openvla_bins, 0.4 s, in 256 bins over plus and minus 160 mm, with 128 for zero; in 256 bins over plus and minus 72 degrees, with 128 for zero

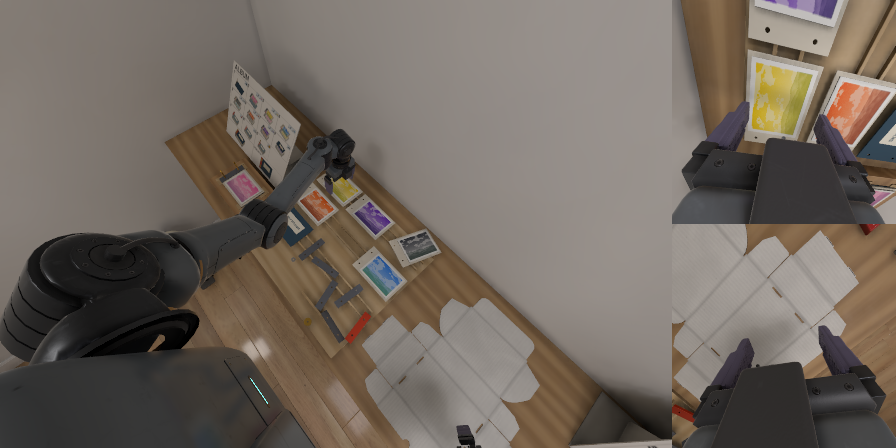R 310 534 567, 33 35 87, 15 90 -42, 94. L 14 -158 950, 0 41 91, -75 60 -28, 94. Base. Head 47 66. Camera 867, 0 -41 -91

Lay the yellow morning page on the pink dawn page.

128 128 128 128 128 128 255 133 123 130 128 129 130 255 128 128 128 128 128
